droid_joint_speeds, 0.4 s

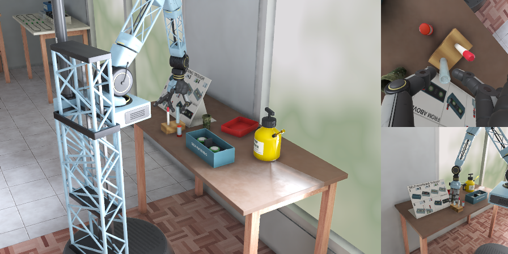R joints 2 32 12 131 -12 19 -93, 527 84 899, -2 4 -100, -39 92 5, 32, tips 0 -29 176, 30 125 157, 0 26 178, -30 122 160. Torso joints 561. Base. Camera -1076 -1656 1855, 64 65 -41, 71 -70 0

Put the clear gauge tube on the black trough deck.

[-0.01, 0.01, -0.01, 0.00, 0.00, -0.01, 0.00, 0.89, 0.000, 0.014, 0.000, 0.000, 0.000, 0.000, 0.000, -0.014, 0.000, 0.000, 0.000, 0.000, 0.000, 0.000, 0.000, 0.000]
